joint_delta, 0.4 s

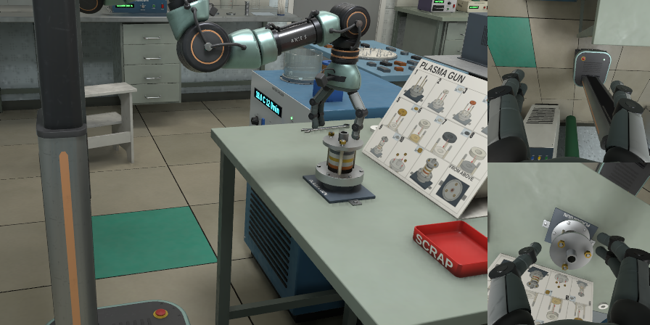R joints 12 13 93 14 -105 -117, 478 -315 165, 0 0 -100, -47 88 0, 85, tips 0 -52 146, 12 50 147, -12 50 147. L joints -23 31 139 30 -109 114, 275 290 225, 0 0 -100, 0 -100 0, 126, tips 0 75 145, 12 -74 147, -12 -74 147. Torso joints 945. Base. Camera -104 -1403 554, 30 88 -37, 95 -30 4

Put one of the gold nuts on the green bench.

R578462399458521866466t500515489i500478484m500478484 B500500500
